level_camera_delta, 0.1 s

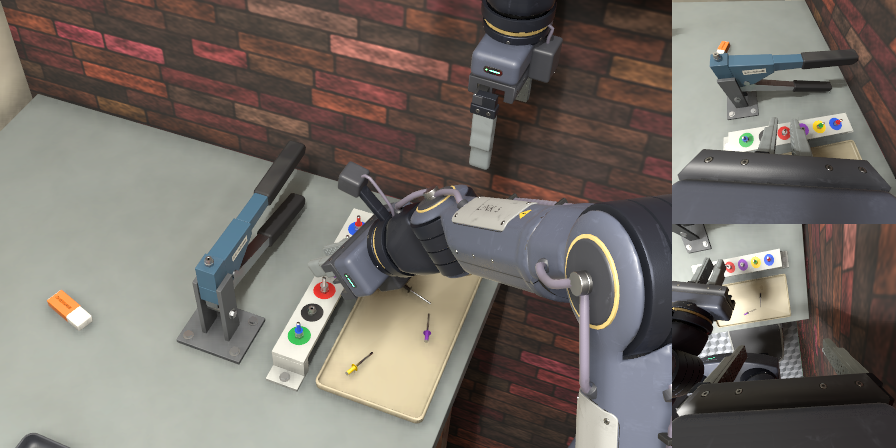R 165 656 750, 0 100 0, 46 0 89, 110. L -23 808 690, -57 70 44, 61 0 79, 17. Camera 1688, -1 74 68, 100 2 0

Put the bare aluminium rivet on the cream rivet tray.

R500500500500500500500 L502513504503501503500
